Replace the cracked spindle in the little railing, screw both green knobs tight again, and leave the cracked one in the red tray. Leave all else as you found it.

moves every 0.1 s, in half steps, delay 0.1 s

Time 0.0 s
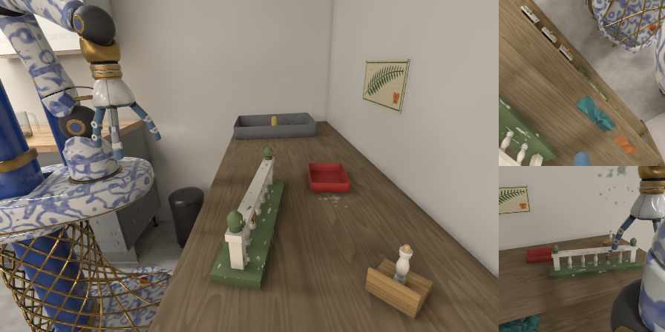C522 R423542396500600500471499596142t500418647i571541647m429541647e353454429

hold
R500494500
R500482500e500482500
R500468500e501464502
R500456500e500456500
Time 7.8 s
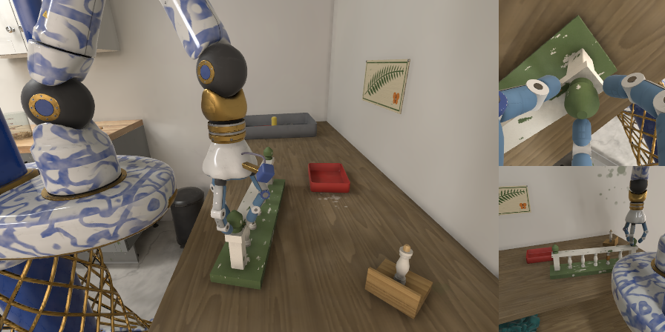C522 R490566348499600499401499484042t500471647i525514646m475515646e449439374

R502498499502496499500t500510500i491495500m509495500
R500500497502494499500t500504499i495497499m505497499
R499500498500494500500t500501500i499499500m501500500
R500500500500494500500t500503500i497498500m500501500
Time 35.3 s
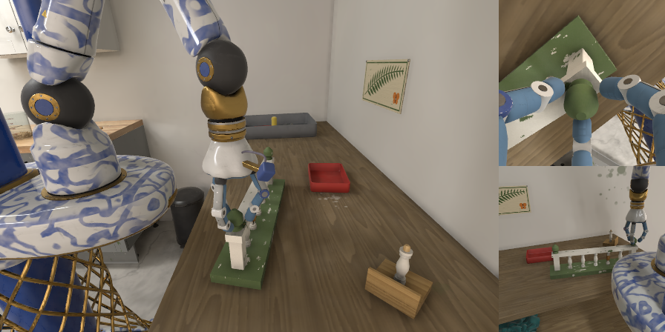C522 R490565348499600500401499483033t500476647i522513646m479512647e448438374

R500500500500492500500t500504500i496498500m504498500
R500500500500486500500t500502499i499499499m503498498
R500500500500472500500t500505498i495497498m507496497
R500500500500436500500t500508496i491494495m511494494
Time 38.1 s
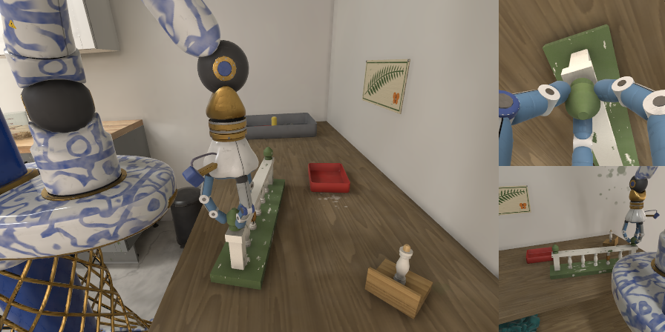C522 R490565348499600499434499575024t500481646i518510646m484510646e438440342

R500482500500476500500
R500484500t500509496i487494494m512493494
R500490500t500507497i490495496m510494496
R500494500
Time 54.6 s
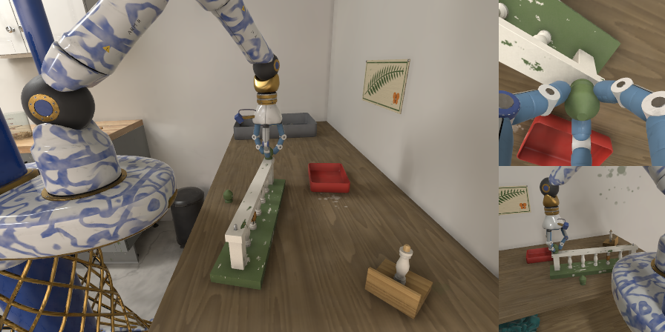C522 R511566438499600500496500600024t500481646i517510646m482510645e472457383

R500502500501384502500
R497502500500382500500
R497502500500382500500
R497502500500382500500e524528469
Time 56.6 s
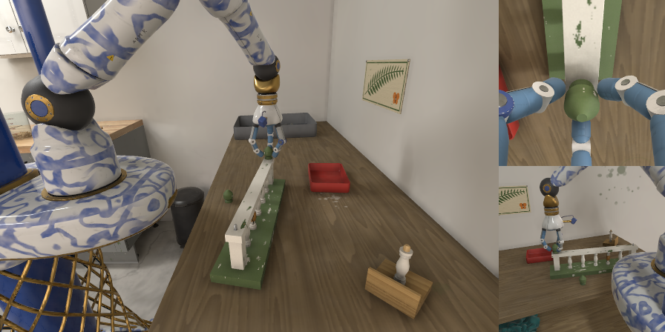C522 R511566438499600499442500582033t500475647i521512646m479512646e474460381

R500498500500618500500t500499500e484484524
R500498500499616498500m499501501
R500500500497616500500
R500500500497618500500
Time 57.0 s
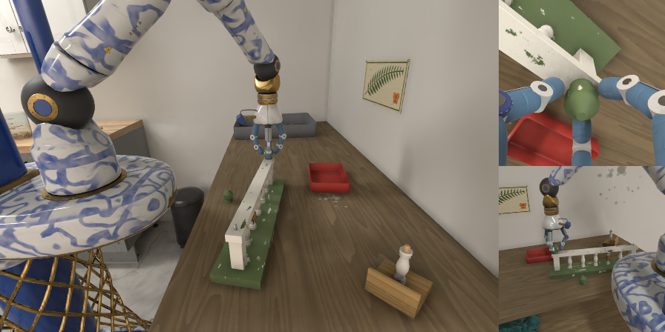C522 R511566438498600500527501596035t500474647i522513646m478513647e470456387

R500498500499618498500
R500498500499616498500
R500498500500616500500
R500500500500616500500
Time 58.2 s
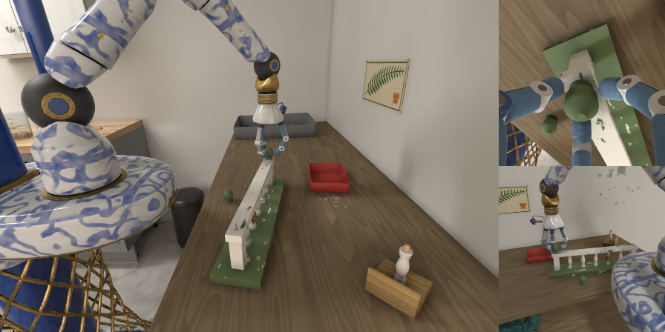C522 R511566438499600500520500402035t500474647i522513646m478513647e458452405

R500500500499618498500
R500498500500608500500
R500500500500566500500
R500500500498524501500
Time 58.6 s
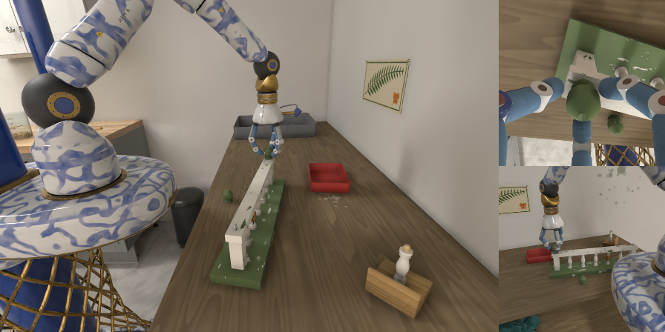C522 R511566438499600500451500413035t500474647i522513646m478513647e455453410

hold
hold
R497500497500496497500t500503500i498499500m503498500
R499498496500494497500t500506500i496498500m505497500
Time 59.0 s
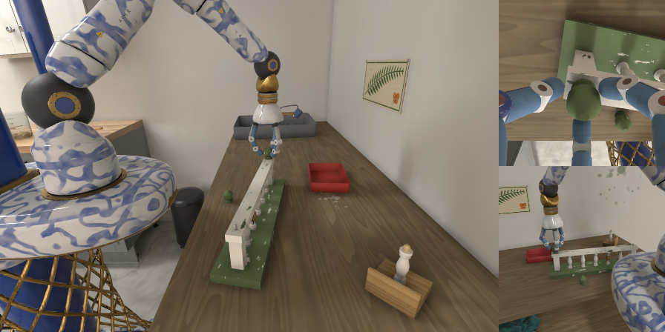C522 R511566438499600500448499415035t500474647i522512646m478513647e454453411

hold
R500500500500494500500t500505500i496498500m504498500
R500500500500484500500t500503498i497498498m505497497
R499502498500470500500t500506497i493496496m509495495
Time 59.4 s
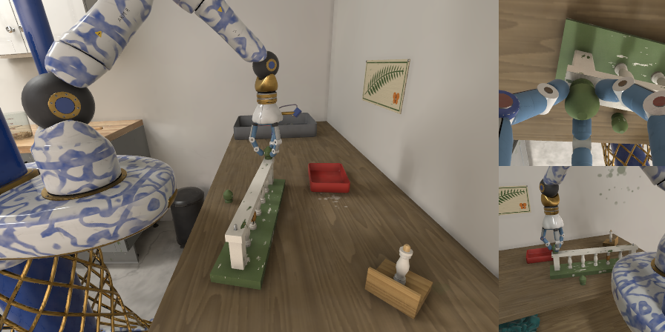C522 R511565438499600500454499411027t500479647i518511647m481511647e454453410

R499502498500436500500t500508496i490494495m512493494
R502500499500402500500m511495495
R502500499500386500500t500508496i491494495m512495494
R500500500500384500500t500510496i490493495m514495494
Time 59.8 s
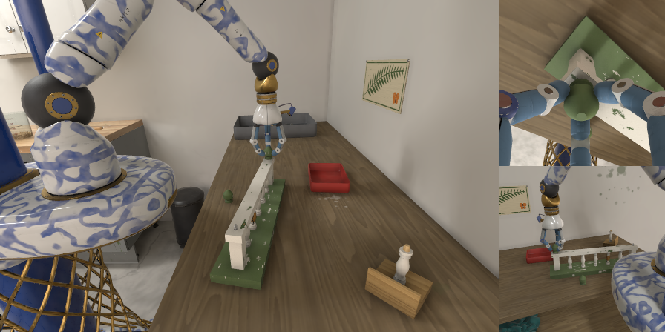C522 R511566438500600500517500401024t500480646i517511645m481509646e457452406

R500500500498384501500t500511495i488492494m516494493
R499500498498382501500t500512495i488491493m516494492
R500500497501382502500
R502500499501384502500t500511495e524504463
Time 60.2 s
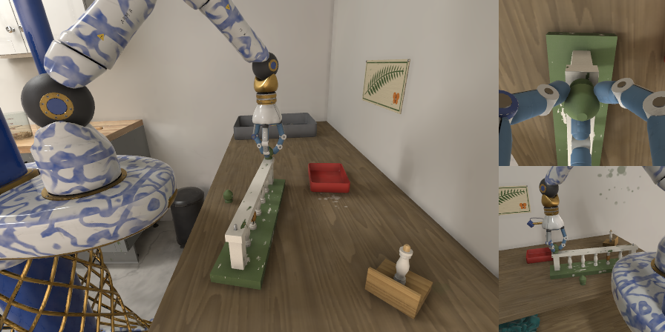C522 R511566438500600500587500451024t500480646i517510645m482509646e461452400

R502500499500384500500
R500500500500382500500
R499500498498382501500
R499500498498384501500
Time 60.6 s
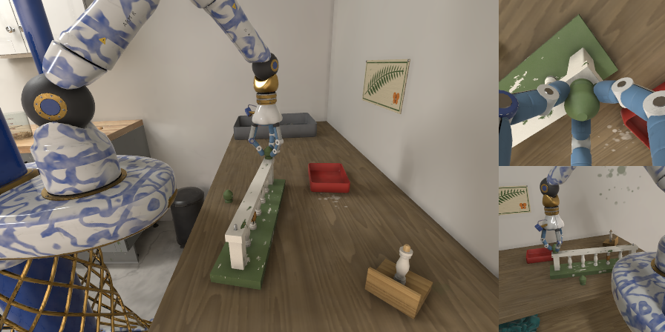C522 R511566438500600500593500537024t500480646i517510645m483510646e465453393

R500500500501384502500
R500500500501382502500
R499500498500382500500
R499500498500382500500
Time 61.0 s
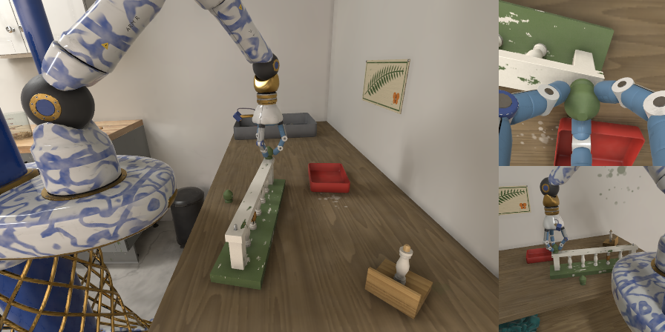C522 R511565438500600500530500596024t500480646i517510645m483510646e469455387

R499500498498382501500
R499500498500384500500e525522468
R499500498500384500500
R499500498500382500500
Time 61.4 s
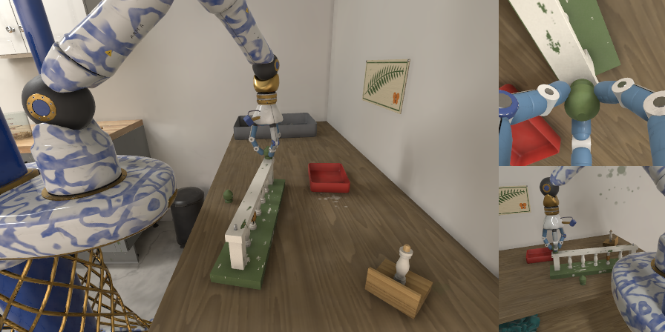C522 R511565438500600500444500583024t500480646i517511645m482510646e474459380

R500502500500382500500i488490493m516494492
R499502498500384500500
R499502498500384500500
R499502498498390501500
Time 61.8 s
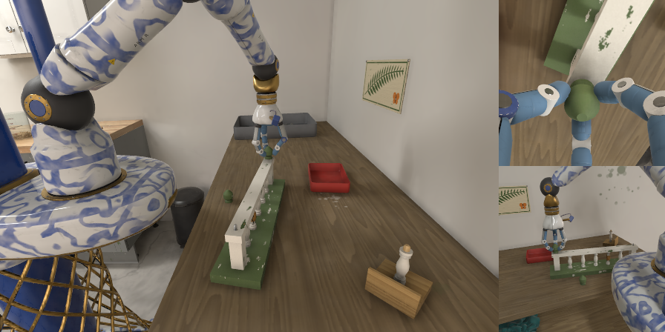C522 R511565438500600500400500509024t500480646i517510645m482510645e478464374

R499500498498432501500
R499502498501476502500
hold
hold
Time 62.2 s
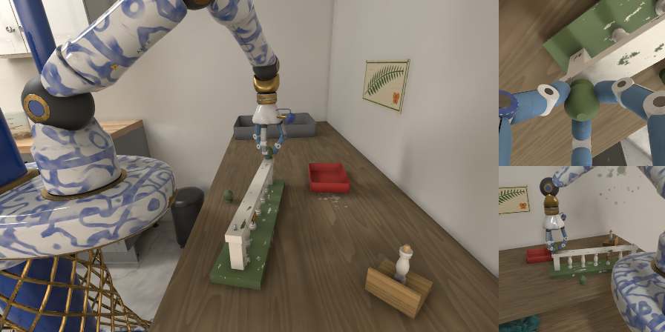C522 R511565438499600500402499478024t500480646i517510645m482510645e480466372

R499502498498504501500t500508496i491493495m512496495
R499502498498508501500t500503499i497497499m504499499
R499502498498518501500t500499500i500501500m499500500
R499500498500534500500t500499500i501501500m499501500
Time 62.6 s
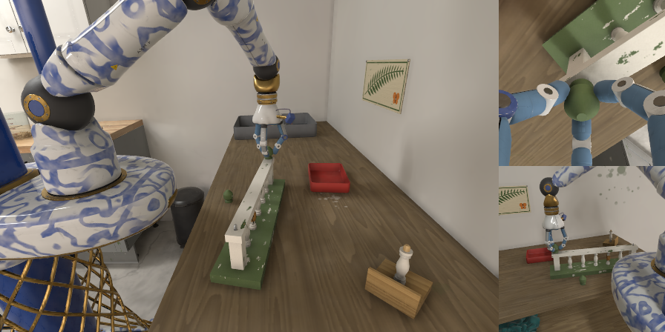C522 R511565438499600500401499484026t500479646i518510645m482510646e480466373

R500502500500568500500t500498500i501501500m498501500e492488512
R500500500499602498500i501501500
R500500500499616498500i501501500
R500498500500616500500
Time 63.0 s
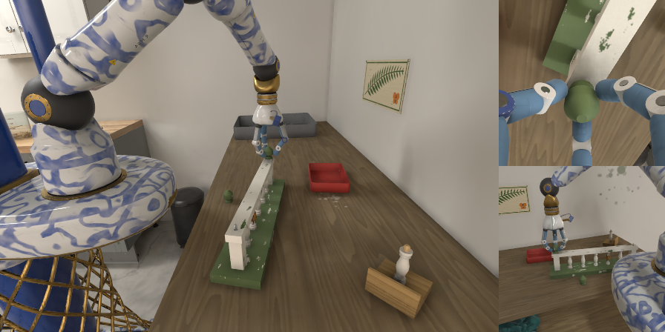C522 R511566438499600500413500549030t500477646i520511645m480511646e476462377

R500498500500616500500
R500498500497618500500t500499500m499500500
R500498500497618500500t500498500m499501500e483486526
R501498502500618500500i501501500
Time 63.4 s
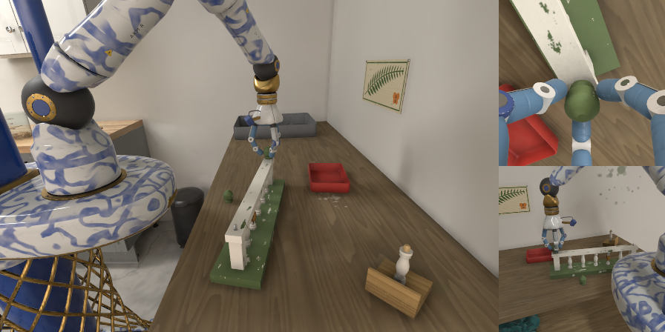C522 R511565438499600499483501599031t500476646i520511645m479511646e472458383

R500500500500616500500i502501501m499501500
R500498500499616498500
R500498500499618498500t500499501
R500498500499618498500m499501501
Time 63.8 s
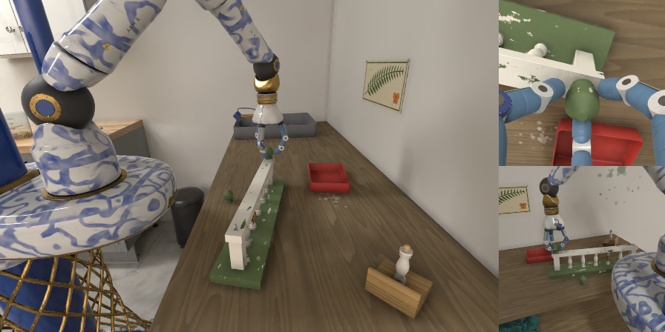C522 R511565438499600499557501582034t500475646i521512646m478512646e469455388

R500500500500616500500
R500500500500616500500
R500498500499616498500
R500498500499616498500
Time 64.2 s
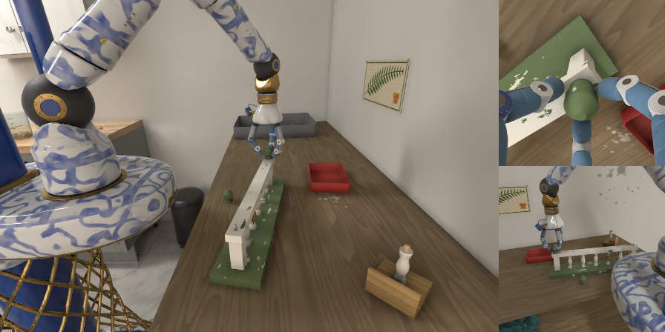C522 R511565438499600499600501496035t500474647i522512646m477513647e463453396

R500500500499616498500
R500500500499618498500
R500498500499618498500
R500498500500616500500
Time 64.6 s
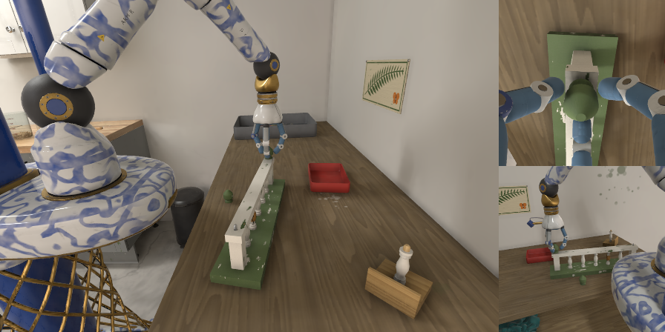C522 R511565438499600499559500419035t500474647i522512646m477513647e459452403

R500500500502616499500e486498520
R500500500499618498500
R499498498499618498500
R500500500499608498500
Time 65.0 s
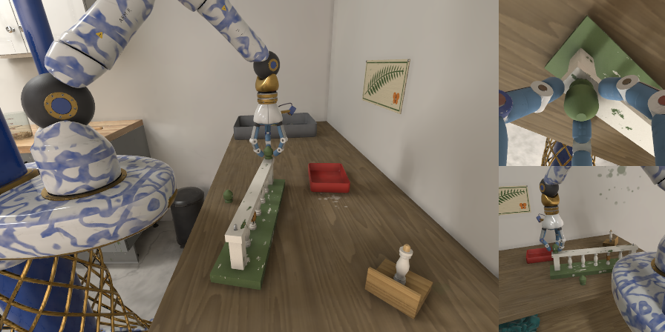C522 R511565438499600500475499403035t500474647i522512646m477513647e456452408

R500500500499566498500
R500500500500524500500
hold
hold
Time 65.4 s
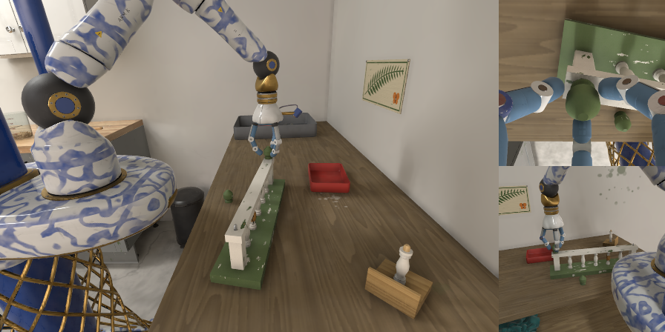C522 R511565438499600500447499415035t500474647i522512646m477513647e454453411

R499498498500496500500t500504500i498499501m503498500
R499496498500494500500t500506500i496498501m505497500
R499498498500494500500t500506500i496498500
R500500500500492500500t500503499i497498499m503498499
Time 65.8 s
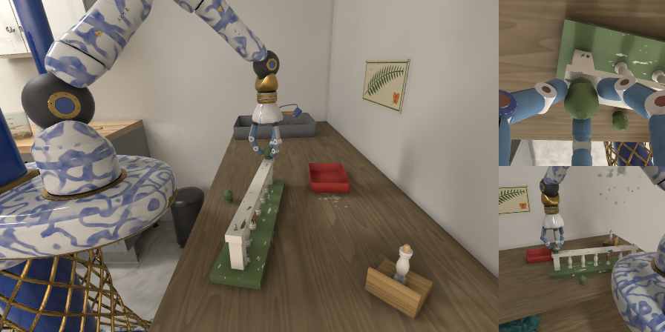C522 R511565438499600500450499414028t500478647i519511647m481511647e454452410

R500500500500486500500t500506497i492496496m508495496
R499502498500472500500t500510495i488493494m513492493
R499502498500436500500t500511495i487492493m515492492
R500500500500402500500t500511495
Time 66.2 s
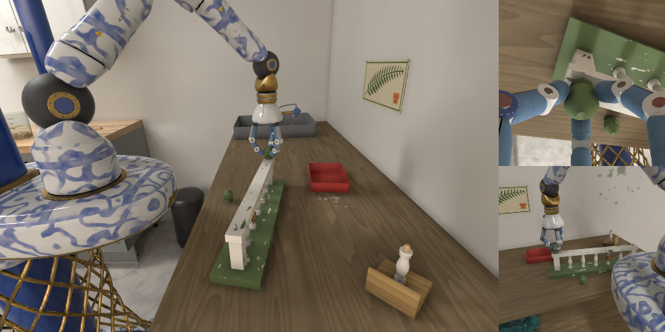C522 R511565438499600500474499403024t500480646i517511646m482509646e455452408

R500500500500386500500t500512495i487491493m515493493
R499500498500384500500m516493493
R500500497501384502500
R500500497500382503500i487490493
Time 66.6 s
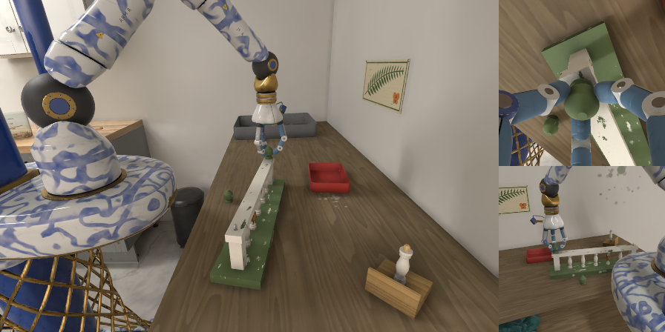C522 R511565438499600500558500418024t500480646i517510646m482509646e459452402

R499500498498382501500
R499500498500382500500e521504466
R499500498501382502500
R500500497501384502500
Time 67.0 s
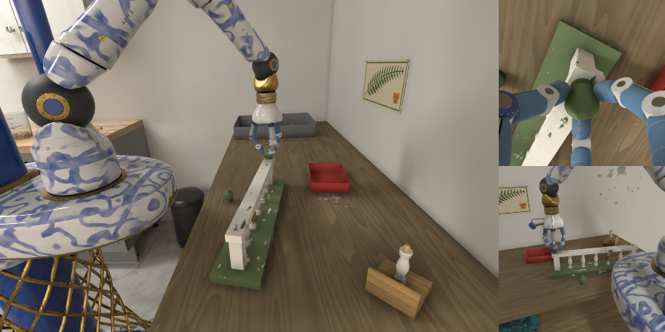C522 R511565438499600499600501494024t500480646i518510646m483510646e463453396

R500502500500384500500
R499502498498384501500
R499502498500382503500
R500502500501382502500
